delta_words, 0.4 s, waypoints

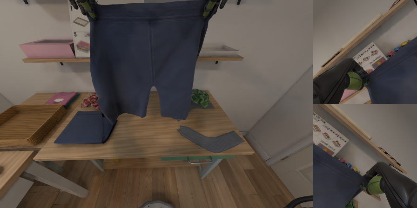R 145 -13 414, -1 83 55, -1 -55 83, 0, tips 15 40 125, 22 51 126, 5 51 126, -12 47 122, -28 49 109. L -185 -11 407, -1 84 55, 1 55 -84, 0, tips 15 -39 125, 21 -53 126, 4 -50 125, -13 -47 122, -27 -49 109. Base. Head -7 40. Camera 1446, 0 65 76, 100 0 0

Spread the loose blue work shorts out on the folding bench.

R right 41 down 13 near 21 tipaway 5 cw 2t505535482i496479490m501489495r500500500l500500500 L right 42 down 12 near 8 tipaway 5 cw 2t505463481i498523490m501509495r500500500l500499500 B500500500 E501500
